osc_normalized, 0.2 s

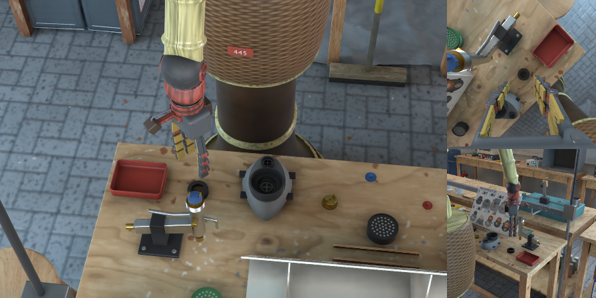R 510 -40 141, 1 0 -100, -69 -73 -1, 58. Camera 1411 260 1405, -59 -15 -79, -21 98 -4

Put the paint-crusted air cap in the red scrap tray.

[0.108, 0.028, 0.287, 0.003, 0.000, 0.135, 0.40]
